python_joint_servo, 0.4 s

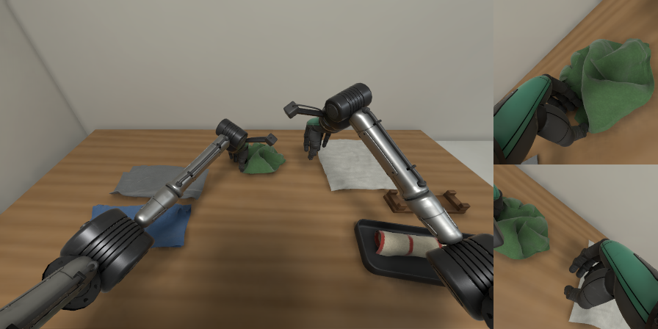R joints 50 27 -30 97 25 -91 33, 597 -186 983, 0 -1 -100, 100 -7 0, 22, tips 15 28 124, 21 65 125, 4 65 126, -13 65 122, -28 67 109. L joints 57 2 -43 61 14 -69 33, 663 15 875, 1 0 -100, -100 7 -1, 29, tips 15 -25 124, 21 -69 125, 4 -69 125, -13 -69 121, -28 -71 109. Torso joints 274. Base. Head 0 35. Camera 129 0 1336, 76 0 -65, 0 -100 0
right.servo_j([0.881, 0.480, -0.524, 1.690, 0.444, -1.596, 0.572])
right.gripper.move(0.022)
right.move_thumb(0.015, 0.028, 0.124)
right.move_index(0.021, 0.065, 0.125)
right.move_middle(0.004, 0.065, 0.126)
right.move_ring(-0.013, 0.065, 0.122)
right.move_little(-0.028, 0.067, 0.109)
left.servo_j([1.002, 0.042, -0.744, 1.060, 0.249, -1.200, 0.577])
left.gripper.move(0.029)
left.move_thumb(0.015, -0.025, 0.124)
left.move_index(0.021, -0.069, 0.125)
left.move_middle(0.004, -0.069, 0.125)
left.move_ring(-0.013, -0.069, 0.121)
left.move_little(-0.028, -0.071, 0.109)
torso.move(0.274)
base.move(0.000, 0.000, 0.000)
head.move(0.000, 0.618)

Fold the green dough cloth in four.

right.servo_j([0.882, 0.479, -0.525, 1.686, 0.444, -1.595, 0.571])
right.gripper.move(0.021)
right.move_thumb(0.015, 0.029, 0.124)
right.move_middle(0.004, 0.065, 0.125)
left.servo_j([1.002, 0.039, -0.745, 1.046, 0.247, -1.188, 0.577])
left.move_middle(0.004, -0.068, 0.125)
head.move(0.002, 0.618)
